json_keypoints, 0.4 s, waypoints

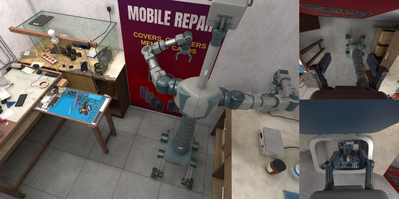R 378 -619 935, -22 -10 -97, -39 92 0, 59. L 428 147 1108, 0 0 -100, 0 -100 0, 96. Base. Camera -787 104 2044, 61 16 -78, 27 -96 1
{"right": {"points": [404.5, -607.2, 1051.7, 393.5, -655.0, 935.3, 363.0, -582.3, 935.0]}, "left": {"points": [427.6, 146.7, 1228.3, 427.9, 89.0, 1108.2, 428.0, 205.0, 1108.4]}, "base": [0.0, 0.0, 0.000]}

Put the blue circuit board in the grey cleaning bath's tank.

{"right": {"points": [404.4, -607.6, 1021.1, 393.0, -653.6, 904.6, 363.9, -584.5, 904.3]}, "left": {"points": [427.7, 146.9, 1228.2, 428.0, 89.1, 1108.2, 428.1, 205.1, 1108.3]}}
